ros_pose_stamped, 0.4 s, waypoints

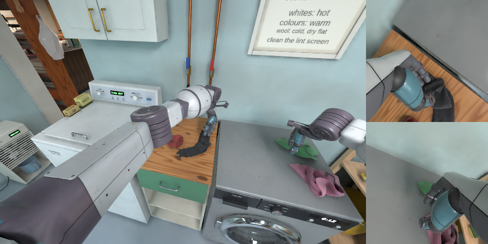R 709 -440 1008, -1 1 -100, 91 -42 -1, 36, tips 21 30 153, 30 86 154, 6 86 154. L 843 -36 926, -55 27 -79, -71 35 61, 35, tips 21 -30 153, 30 -86 154, 5 -86 154. Base. Head 9 37. Camera 162 12 1520, 79 12 -61, 15 -99 0
right_pose: {position: {x: 0.7093, y: -0.4402, z: 1.0075}, orientation: {x: -0.843, y: -0.538, z: 0.002, w: 0.005}}
right_gripper: {position: 0.0360}
right_thumb: {thumb_x: 0.0213, thumb_y: 0.0297, thumb_z: 0.1531}
right_index: {index_x: 0.0298, index_y: 0.0860, index_z: 0.1541}
right_middle: {middle_x: 0.0055, middle_y: 0.0863, middle_z: 0.1541}
left_pose: {position: {x: 0.8428, y: -0.0357, z: 0.9265}, orientation: {x: 0.500, y: -0.803, z: -0.274, w: 0.170}}
left_gripper: {position: 0.0353}
left_thumb: {thumb_x: 0.0215, thumb_y: -0.0303, thumb_z: 0.1529}
left_index: {index_x: 0.0297, index_y: -0.0858, index_z: 0.1543}
left_middle: {middle_x: 0.0054, middle_y: -0.0862, middle_z: 0.1543}
base: {forward: 0.0000, left: 0.0000, turn_left: 0.000}
head: {pan: 0.151, tilt: 0.650}

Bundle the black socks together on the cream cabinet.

right_pose: {position: {x: 0.7091, y: -0.4389, z: 1.0083}, orientation: {x: -0.843, y: -0.538, z: 0.003, w: 0.004}}
right_gripper: {position: 0.0362}
right_thumb: {thumb_x: 0.0213, thumb_y: 0.0296, thumb_z: 0.1528}
right_index: {index_x: 0.0297, index_y: 0.0868, index_z: 0.1540}
right_middle: {middle_x: 0.0055, middle_y: 0.0872, middle_z: 0.1538}
left_pose: {position: {x: 0.8096, y: -0.0029, z: 0.9543}, orientation: {x: 0.427, y: -0.881, z: -0.183, w: 0.091}}
left_gripper: {position: 0.0413}
left_thumb: {thumb_x: 0.0216, thumb_y: -0.0272, thumb_z: 0.1528}
left_index: {index_x: 0.0297, index_y: -0.0886, index_z: 0.1543}
left_middle: {middle_x: 0.0055, middle_y: -0.0889, middle_z: 0.1543}
base: {forward: -0.0001, left: 0.0002, turn_left: 0.000}
